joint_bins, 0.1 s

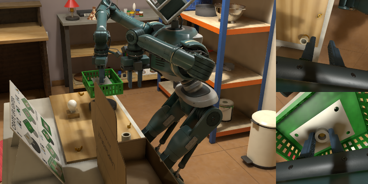R joints 124 11 -114 96 -58 73 -85, 411 5 908, 2 0 -100, 35 93 0, 31. L joints 125 68 -98 124 -66 102 -33, 334 270 971, 1 -1 -100, -100 2 -1, 30. Torso joints 254. Base. Camera 783 1568 1522, -31 -87 -39, -94 34 0

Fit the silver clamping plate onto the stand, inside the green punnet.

127 128 127 128 127 127 128 55 128 128 128 128 128 128 128 69 128 128 128 128
